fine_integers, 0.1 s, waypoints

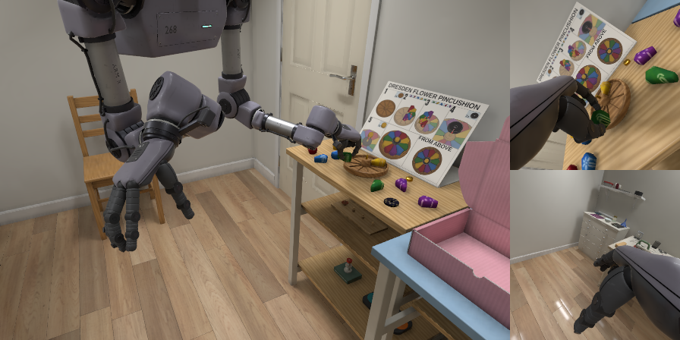R 340 -371 255, 34 -12 -93, -6 -99 10, 96, tips 15 -12 123, 26 105 124, 5 106 125, -16 106 122, -40 102 103. L 367 431 82, -11 35 -93, -57 -79 -23, 14, tips 15 -26 124, 22 -66 126, 5 -45 63, -12 -43 56, -28 -40 51. Base. Camera 706 -634 566, -51 73 -45, 83 56 -1
33987,-37109,25481,29817,-580,5264,9600,1502,-1204,12307,2592,10542,12444,500,10633,12532,-1610,10618,12174,-3972,10202,10318,36730,43142,8177,-26901,8157,3030,1393,1455,-2646,12450,2217,-6616,12554,500,-4462,6252,-1179,-4303,5569,-2778,-4033,5111,0,0,0

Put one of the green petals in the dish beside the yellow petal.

33957,-37050,25450,29838,-579,5254,9600,1499,-1201,12307,2592,10539,12445,500,10631,12533,-1610,10615,12175,-3972,10200,10320,41430,45410,7375,-27096,7579,3136,6,1609,-3738,12117,2119,-5574,12264,500,-4414,6382,-1171,-4313,5572,-2736,-3953,5107,-13,-8,-4
